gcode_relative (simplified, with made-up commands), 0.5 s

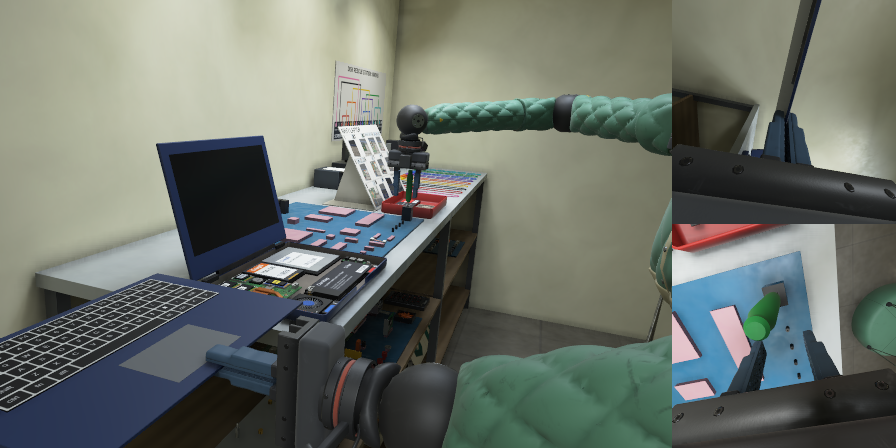R 739 -444 97, 0 0 -100, -100 0 0, 45. L 654 613 88, 100 0 0, 0 0 100, 3. Base. Camera 391 999 343, 35 -91 -23, -93 -37 6

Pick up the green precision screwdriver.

T1 G91 G1 X-0.2 Y-30.3 Z0.1
T2 G91 G1 X0.0 Y0.3 Z-0.2 A0.0 B0.0 C0.0 S0.0
